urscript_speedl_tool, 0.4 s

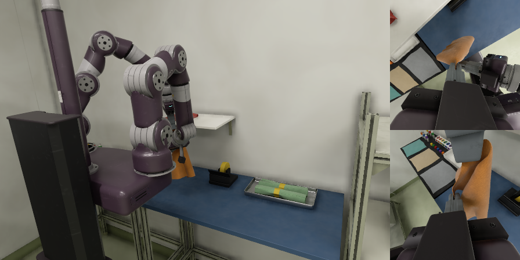R -137 392 1099, -39 57 73, 88 0 47, 2. L -122 296 1135, 6 99 9, 26 7 -96, 3. Base. Camera 1480, -2 27 96, 100 6 0

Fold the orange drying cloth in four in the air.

speedl(in_tool([-0.006, 0.049, -0.065, 0.08, -0.17, -0.07]), a=5) # right
rq_move(255) # right
speedl(in_tool([0.000, 0.000, 0.000, 0.00, 0.00, 0.00]), a=5) # left
rq_move(241) # left
set_base([0.000, 0.000, 0.000])
